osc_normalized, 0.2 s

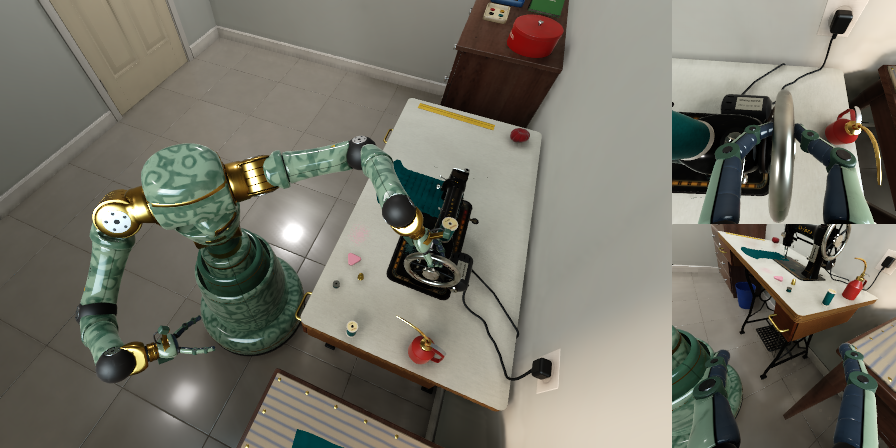R 372 -62 863, -13 92 -36, 93 24 27, 83, tips 0 -50 96, 0 49 97. L 447 488 977, 50 50 -71, 71 -71 0, 11, tips 0 11 96, 0 -11 96. Camera 680 128 1650, -51 22 -83, 37 93 2

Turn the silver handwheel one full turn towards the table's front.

[0.000, 0.000, 0.000, 0.000, 0.000, 0.000, -1.00, 0.000, 0.000, 0.000, 0.000, 0.000, 0.000, 0.002, -0.003, 0.011, 0.000, 0.000, 0.000, 1.00, 0.000, -0.008, -0.008, 0.000, 0.008, -0.011]
